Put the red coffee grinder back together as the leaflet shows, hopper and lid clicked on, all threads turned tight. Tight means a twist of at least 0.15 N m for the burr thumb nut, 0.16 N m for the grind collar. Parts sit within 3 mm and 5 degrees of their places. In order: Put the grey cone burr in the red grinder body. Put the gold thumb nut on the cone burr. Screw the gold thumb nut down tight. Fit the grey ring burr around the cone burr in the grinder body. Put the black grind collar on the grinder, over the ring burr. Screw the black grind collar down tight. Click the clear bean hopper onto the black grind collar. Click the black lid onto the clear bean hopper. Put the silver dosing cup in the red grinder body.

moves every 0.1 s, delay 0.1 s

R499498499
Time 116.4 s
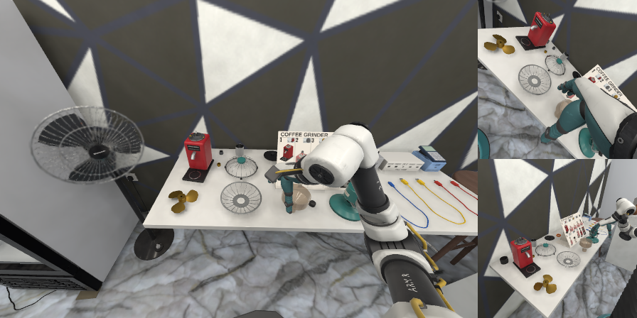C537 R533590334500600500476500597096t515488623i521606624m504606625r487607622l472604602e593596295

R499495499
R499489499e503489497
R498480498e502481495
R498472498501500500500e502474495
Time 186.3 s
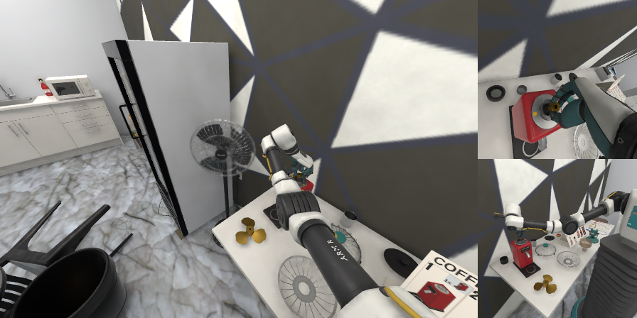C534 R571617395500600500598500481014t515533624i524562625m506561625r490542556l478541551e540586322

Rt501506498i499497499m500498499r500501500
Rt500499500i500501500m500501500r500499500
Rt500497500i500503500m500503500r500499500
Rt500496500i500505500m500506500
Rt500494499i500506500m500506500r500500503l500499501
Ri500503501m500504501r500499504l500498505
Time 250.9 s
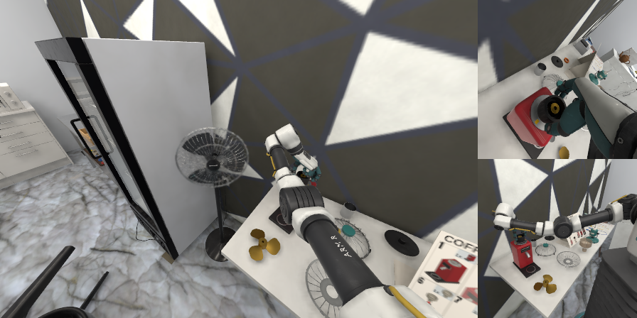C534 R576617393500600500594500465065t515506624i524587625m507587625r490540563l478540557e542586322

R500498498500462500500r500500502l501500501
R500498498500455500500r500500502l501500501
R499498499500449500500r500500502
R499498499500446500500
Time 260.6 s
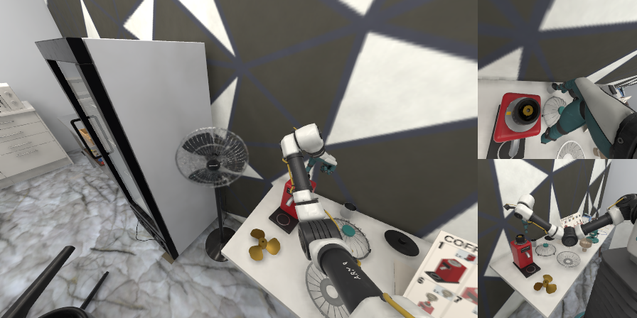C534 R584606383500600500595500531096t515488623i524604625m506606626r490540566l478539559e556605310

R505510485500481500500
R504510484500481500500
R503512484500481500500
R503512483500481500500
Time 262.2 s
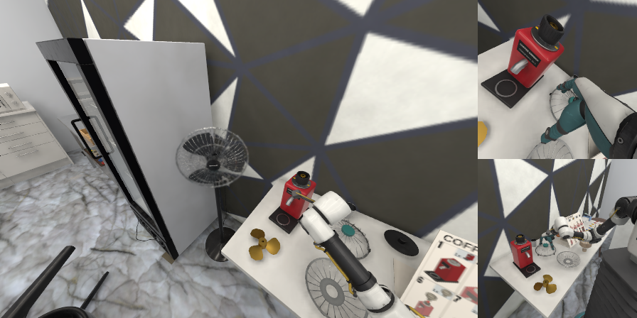C534 R578636349500600500559500581096t515488623i524604625m506606626r490540566l478539559e592620260

hold
hold
hold
R497499501
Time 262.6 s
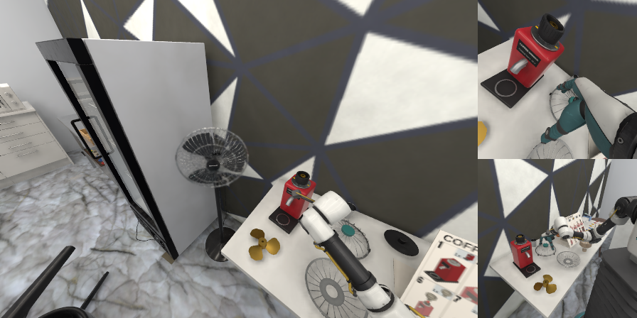C534 R578637349500600500559500581096t515488623i524604625m506606626r490540566l478539559e591621260

hold
hold
hold
B500500499
R499499500 B497500492
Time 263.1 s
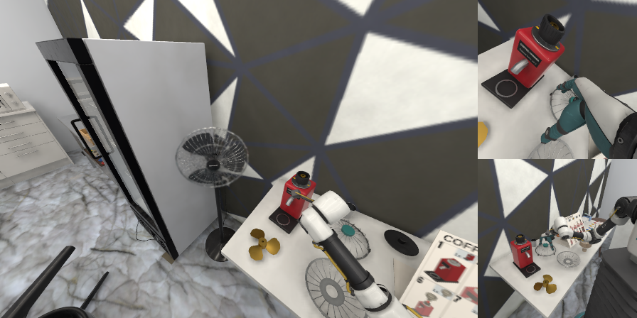C534 R578637349500600500559500581096t515488623i524604625m506606626r490540566l478539559e590621261

B491500480
B485500465
B479501450
B474502438
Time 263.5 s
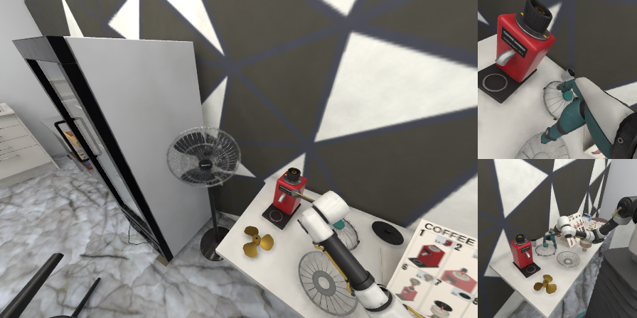C535 R578637349500600500559500581096t515488623i524604625m506606626r490540566l478539559e591621259

B470502430
B468502425
B468502423
B468503422
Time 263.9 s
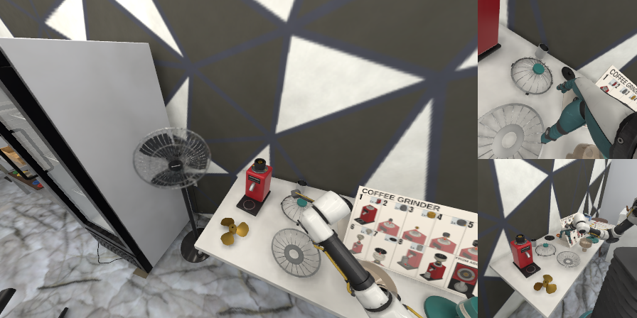C534 R577637349500600500559500581096t515488623i524604625m506606626r490540566l478539559e590621261

B469502426
B473502436
B477501445
B483501459
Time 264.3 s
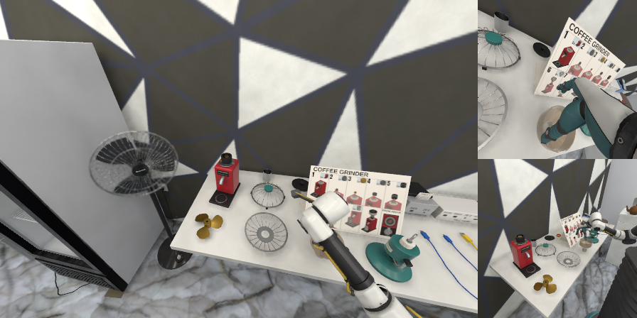C534 R577637350500600500559500581096t515488623i524604625m506606626r490540566l478539559e590621262

B489500473
hold
hold
hold
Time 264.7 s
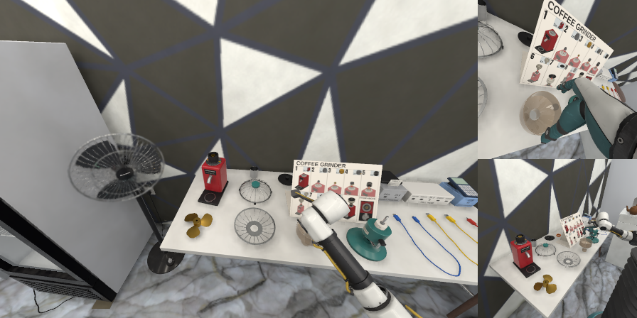C534 R578637350500600500559500581096t515488623i524604625m506606626r490540566l478539559e590622262

hold
hold
hold
R499502497
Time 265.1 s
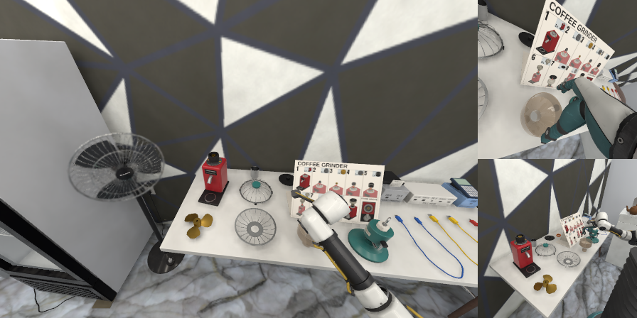C534 R578637349500600500559500581096t515488623i524604625m506606626r490540566l478539559e590621261

R499508496
R498516498
R498519502
R498513503
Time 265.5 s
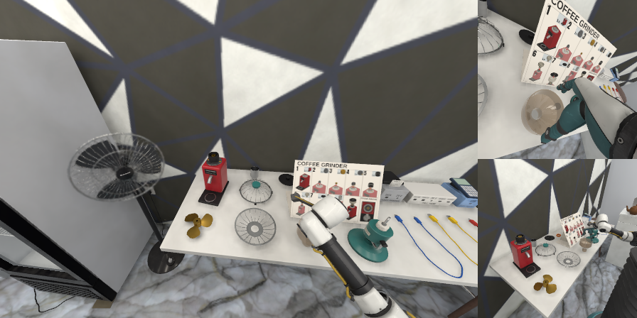C534 R578643349500600500559500581096t515488623i524604625m506606626r490540566l478539559e588623258

hold
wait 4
Ri500502499
Rt500497499i500506498m500502499r500500501
Rt500489495i499515493m500509495r499502515l501499504
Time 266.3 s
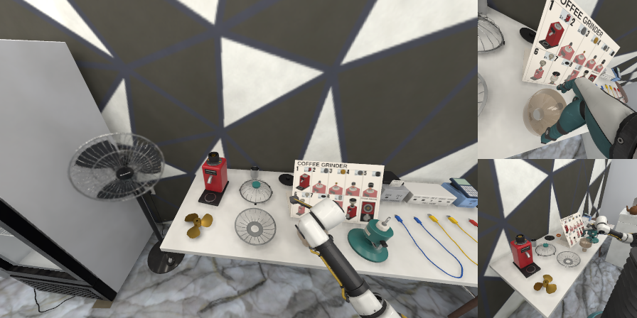C534 R578644349500600500559500581096t515487623i523604625m506606626r490540566l478539559e587624257

Rt498482490i498521488m499516490r497525542l499506529
Rt500481486i498520486m498516489r496565544l495540545
Rt500486488i498511489m498515488r498584520l488577525
Rt499493493i500508491m499510492r500564496l491576494
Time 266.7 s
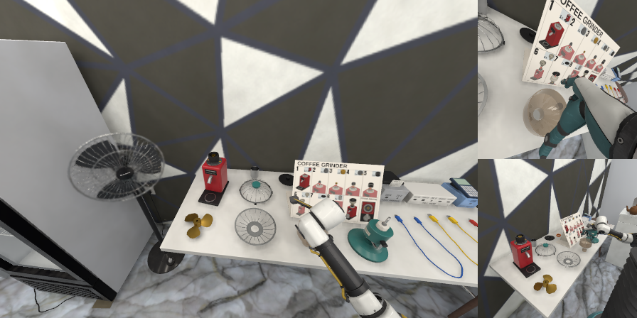C534 R578644349500600500559500581096t514468611i521625614m504623615r486583615l474561602e587624257

Ri500504495m500506495l497542482
Rt501499499r501509495l502513489
R498500500t502504504i500494505m500494505r500496504l503498502
R498507501i500495504m500494504r500496504
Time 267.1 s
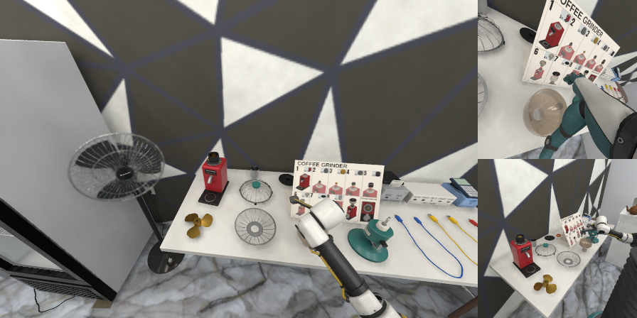C534 R578644349500600500559500581096t515464608i521628608m504629610r487629606l470621589e587624257

R498514502i500495504m500494504r500495504l501496504
R499518501t500504503i500495504m500495504r500495504l501496503
R499518501t500504503r500495504l501496503
R499518500t500504503i500495504m500496504r500495504l500496503
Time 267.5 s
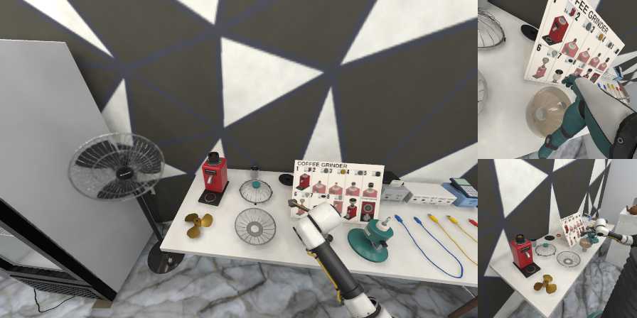C534 R578651350500600500559500581096t515470613i521621614m504622615r487622612l472614594e583627255

R499516500t500503502i500495504m500495504r500495504l500497503
R499509500t500503502i500495504m500495504r500495504l500496504
Rt500504502i500494504m500494504r500494504l500494505
Rt500504502i500493504m500494503r500493504
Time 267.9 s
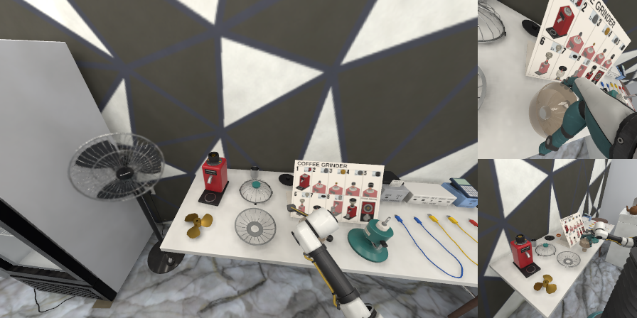C534 R578655350500600500559500581096t515475616i521616619m504616620r487615617l472610599e581628254

Rt500505502i500498501m500494503r500493503l500493504
Rt500505503m500495503r500494503l500494504
Rt500499500m500495503r500495502l500497502
Rm500495502r500496501
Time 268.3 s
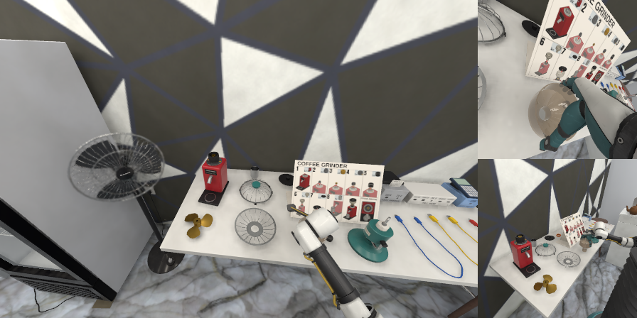C534 R578655350500600500559500581096t515479618i521614620m504609624r487607621l472603603e581628254

Rt500500499i500498501m500499500r500498500l500501499
Rt500509503i500495502
Rt500516505i500492503m500498500
Rt500517505i500491503m500495500
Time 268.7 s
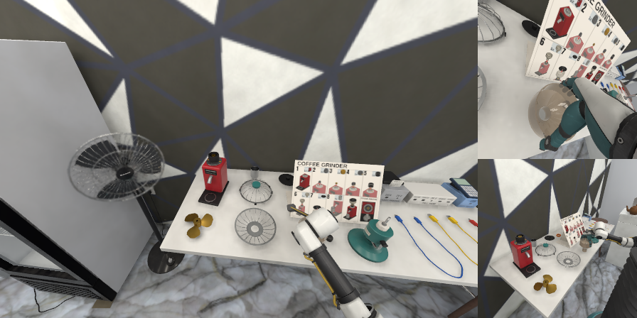C534 R578655350500600500559500581096t515483619i521613620m504609624r488605621l472601604e581628254

R499500500t499512504i500490504m500493501
Rt498509502i499488504m500491501r500498501
R498496504r500497501
R497487511501499500500
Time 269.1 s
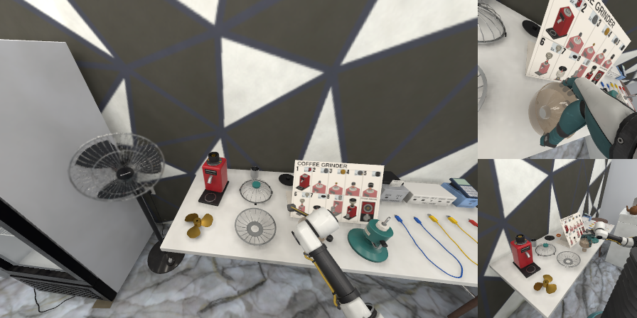C534 R577655350500600500559500581096t516485621i521613620m504610624r487605622l472600604e581628255

R492477521501497500500
R485469531500494500500
R478464537500492500500
R474461537500491499500t497508502i500489504
